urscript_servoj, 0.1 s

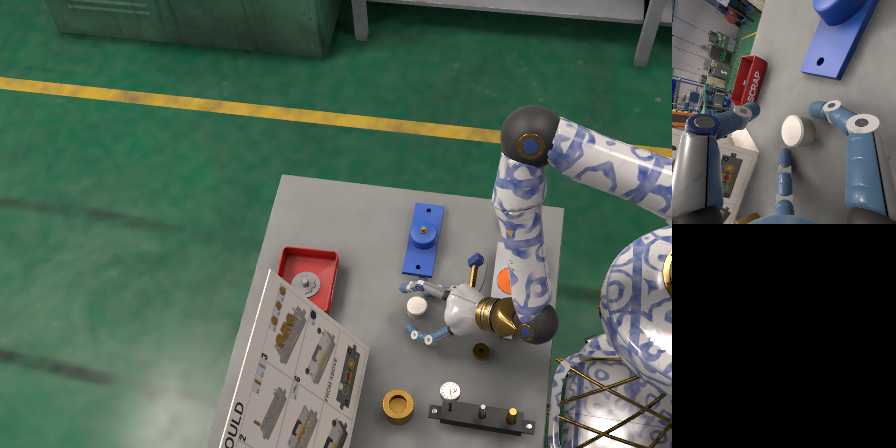R joints 15 72 36 128 -154 89 -26, 548 48 34, 84 -26 -47, -45 15 -88, 70, tips 0 -39 147, 35 20 147, -42 26 147. Torso joints 582. Base. Camera 417 793 1558, 17 -50 -85, -98 -19 -9
servoj([0.2673, 1.2524, 0.6205, 2.2384, -2.6837, 1.5492, -0.4513])
rq_move(130)
set_thumb([0.000, -0.039, 0.147])
set_index([0.035, 0.020, 0.147])
set_middle([-0.042, 0.026, 0.147])
set_torso([0.582])
set_base([0.000, 0.000, 0.0000])

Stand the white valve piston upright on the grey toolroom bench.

servoj([0.3190, 1.1928, 0.6804, 2.2566, -2.6107, 1.4410, -0.4681])
rq_move(153)
set_thumb([0.000, -0.036, 0.147])
set_index([0.031, 0.018, 0.147])
set_middle([-0.032, 0.019, 0.147])
